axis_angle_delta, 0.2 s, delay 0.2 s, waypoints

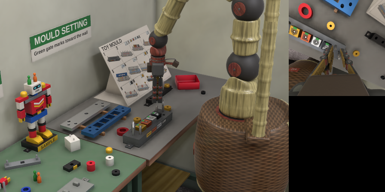R 388 -246 118, 1 -1 -100, 15 -99 1, 24. Base. Camera 149 1698 1017, 14 -90 -42, -99 -15 0

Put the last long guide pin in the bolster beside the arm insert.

position: 0.1 -7.1 4.0; rotation: 0.49 0.87 0.03 0.6; gripper: 2.7
base: 0.0 0.0 0.0
